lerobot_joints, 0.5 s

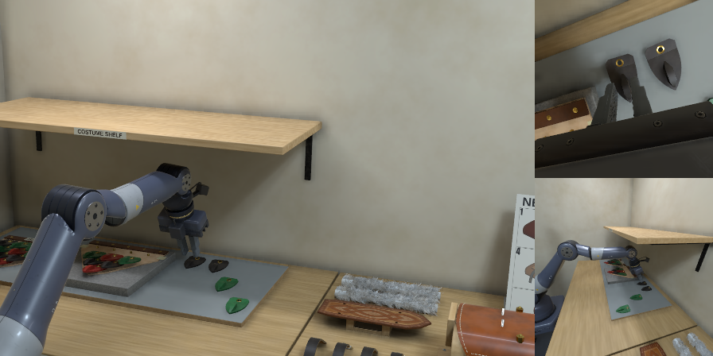R joints 8 49 38 2 69 -6, 737 -81 52, 40 -2 -91, -4 -100 0, 21. Torso joints 232. Base. Camera -804 -773 684, 92 30 -25, 31 -95 3
{"j1.pos": 7.5, "j2.pos": 48.7, "j3.pos": 38.3, "j4.pos": 2.3, "j5.pos": 69.2, "j6.pos": -5.8, "grip.pos": 19, "t1.pos": 231.7, "forward.pos": 0.0, "left.pos": 0.0, "turn_left.pos": 0.0}

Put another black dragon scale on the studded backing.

{"j1.pos": 7.4, "j2.pos": 48.7, "j3.pos": 38.3, "j4.pos": 2.2, "j5.pos": 69.2, "j6.pos": -5.7, "grip.pos": 19, "t1.pos": 231.7, "forward.pos": 0.0, "left.pos": -0.1, "turn_left.pos": 0.0}
